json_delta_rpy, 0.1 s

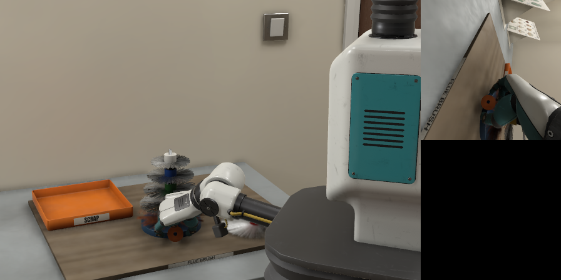R 492 -317 794, 28 -55 -79, 89 46 0, 32, tips 15 15 124, 15 79 125, 6 44 74, -10 40 66, -22 40 60. Base. Camera -97 1001 1468, 34 -89 -29, -93 -36 0

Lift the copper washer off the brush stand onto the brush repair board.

{"arm": {"grip": 0.25}}
